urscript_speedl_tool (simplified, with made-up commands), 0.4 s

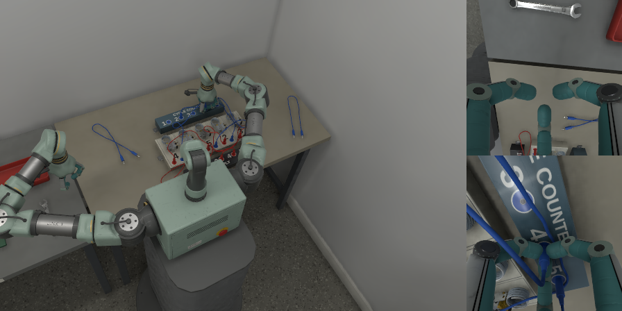R 35 1491 1311, 0 100 0, 35 0 94, 6, tips 0 -11 132, 10 6 132, -9 6 132. L -459 1353 788, 0 100 0, -91 0 41, 24, tips 0 20 133, 17 -10 132, -17 -10 133. Base. Camera 1540, 9 81 57, 99 -11 0

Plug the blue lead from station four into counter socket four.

right: speedl(in_tool([-0.001, 0.002, -0.011, 0.00, 0.00, 0.00]), a=5)
right: rq_move(255)
right: set_thumb([0.000, -0.035, 0.026])
right: set_index([0.037, 0.022, 0.040])
right: set_middle([-0.040, 0.022, 0.041])
left: speedl(in_tool([0.000, 0.001, 0.000, 0.00, 0.00, 0.00]), a=5)
left: rq_move(212)
left: set_thumb([0.000, 0.000, 0.000])
left: set_index([0.000, 0.000, 0.000])
left: set_middle([0.000, 0.000, 0.000])
set_base([0.000, 0.000, 0.000])
